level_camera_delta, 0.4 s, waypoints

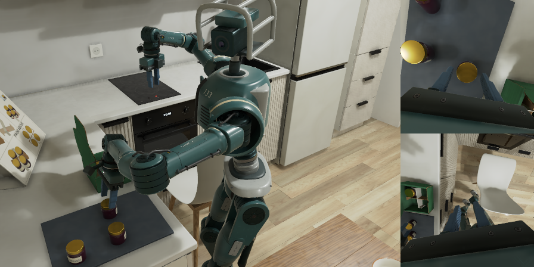R -204 536 1398, -1 100 0, 56 0 83, 30. L -316 760 901, -19 97 -13, -56 0 83, 64. Base. Camera 839, 0 49 87, 100 0 0

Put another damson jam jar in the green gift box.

R500500500 L500510500500500500500
